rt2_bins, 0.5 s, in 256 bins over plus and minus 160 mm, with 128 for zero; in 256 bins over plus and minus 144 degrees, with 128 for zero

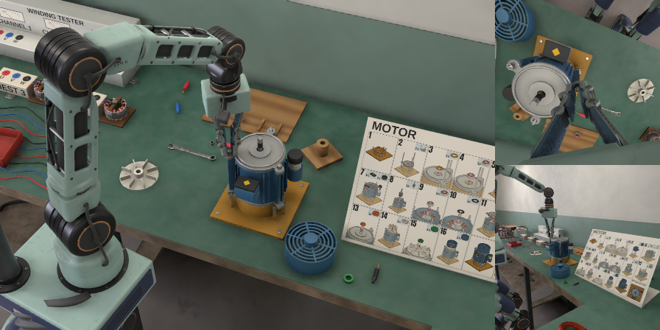R 399 -112 206, 0 0 -100, -68 73 0, 10. Camera -557 -752 1358, 58 36 -73, 51 -86 -2

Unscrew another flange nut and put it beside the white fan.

0 128 128 128 128 128 129 255
